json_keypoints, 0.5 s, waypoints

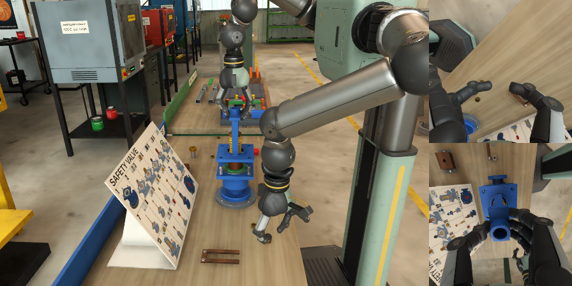R 453 73 1097, -2 0 -100, -99 16 2, 27, tips 0 -24 144, 23 21 147, 0 21 146, -23 21 147. L 402 403 874, 0 -1 -100, 82 58 -1, 27, tips 0 24 129, 23 -103 129, 0 -21 131, -23 -102 130. Base. Camera 586 1059 1434, -6 -91 -40, -100 8 -4
{"right": {"points": [455.2, 72.8, 1217.1, 476.2, 68.8, 1096.7, 429.5, 76.6, 1097.6], "thumb": [0.0, -23.9, 144.2], "index": [23.0, 21.0, 146.6], "middle": [0.0, 21.0, 146.3], "ring": [-23.0, 21.0, 146.6]}, "left": {"points": [402.3, 404.2, 993.8, 421.4, 417.0, 873.7, 382.7, 389.6, 874.0], "thumb": [0.0, 23.6, 128.9], "index": [23.0, -102.9, 128.8], "middle": [0.0, -21.4, 130.7], "ring": [-23.0, -101.6, 130.1]}, "base": [0.0, 0.0, 0.000]}

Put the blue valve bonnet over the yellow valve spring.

{"right": {"points": [456.0, 70.6, 1214.4, 469.7, 68.5, 1094.1, 437.6, 74.0, 1094.7], "thumb": [0.0, 15.1, 122.2], "index": [23.0, -2.7, 137.0], "middle": [0.0, -1.9, 137.2], "ring": [-23.0, -2.9, 136.7]}, "left": {"points": [401.8, 403.9, 993.9, 420.9, 417.0, 873.8, 382.1, 389.5, 874.0], "thumb": [0.0, 24.0, 129.2], "index": [23.0, -102.5, 129.1], "middle": [0.0, -20.9, 130.6], "ring": [-23.0, -103.0, 129.0]}, "base": [0.0, -0.1, 0.000]}
